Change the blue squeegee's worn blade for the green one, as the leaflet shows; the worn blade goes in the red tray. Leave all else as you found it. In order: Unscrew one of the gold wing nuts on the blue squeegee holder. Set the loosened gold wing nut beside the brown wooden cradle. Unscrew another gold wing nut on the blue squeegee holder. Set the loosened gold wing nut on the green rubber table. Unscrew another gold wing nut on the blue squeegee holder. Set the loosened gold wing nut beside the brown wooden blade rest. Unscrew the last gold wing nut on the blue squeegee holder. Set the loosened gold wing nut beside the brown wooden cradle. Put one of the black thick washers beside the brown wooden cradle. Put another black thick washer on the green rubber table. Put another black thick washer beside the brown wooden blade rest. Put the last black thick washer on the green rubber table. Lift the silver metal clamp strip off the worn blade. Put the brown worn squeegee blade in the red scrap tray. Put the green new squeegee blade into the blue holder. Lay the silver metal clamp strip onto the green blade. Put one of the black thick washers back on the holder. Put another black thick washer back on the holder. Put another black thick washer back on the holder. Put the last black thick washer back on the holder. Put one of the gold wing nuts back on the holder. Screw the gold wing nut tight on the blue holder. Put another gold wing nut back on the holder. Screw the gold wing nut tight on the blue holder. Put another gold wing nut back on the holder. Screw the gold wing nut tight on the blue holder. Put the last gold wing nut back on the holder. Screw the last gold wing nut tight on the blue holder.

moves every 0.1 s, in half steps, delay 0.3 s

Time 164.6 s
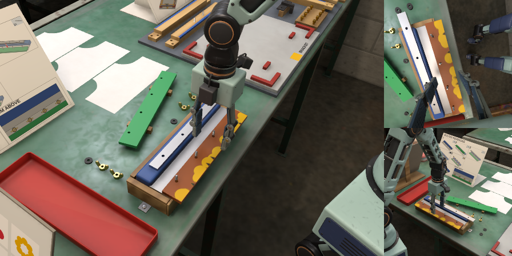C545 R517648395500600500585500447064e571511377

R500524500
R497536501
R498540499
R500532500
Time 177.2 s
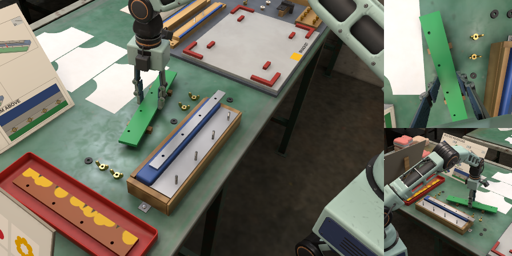C545 R477664444500600500596500472049e546554406

R546432443500510500500e545416468
R566468419499514497500
R577490403499514497500
R579496402498514499500
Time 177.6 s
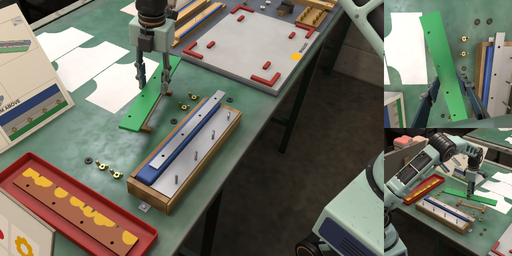C545 R481646439499600501595501469049e552542403

R578498406498516499500
R578498406499516497500
R577500403499514497500e540452447
R572504410499514497500
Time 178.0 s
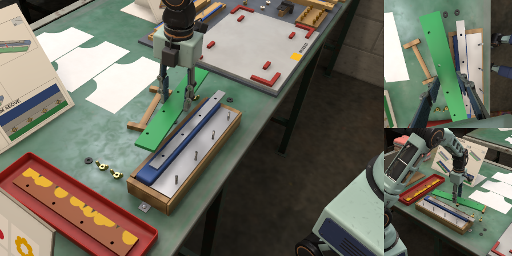C545 R498644419499600501591501459049e563524392

R557512432496512499500
R534520457496506499500
R514520480499502497500
R505514493
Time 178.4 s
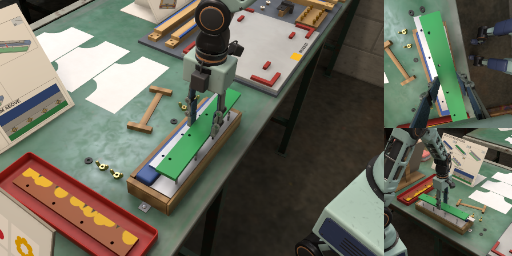C545 R514645399499600501586501449049e571512380

R500506500
hold
hold
hold
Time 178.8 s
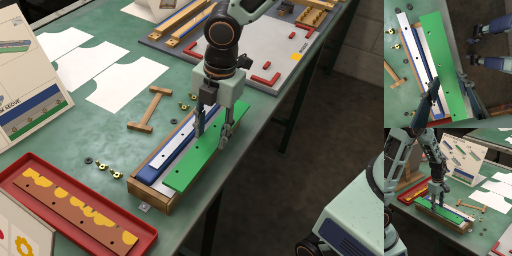C545 R517648395500600500585500447049e571512378

hold
R499500497
R499502497
R499506497
R500510500
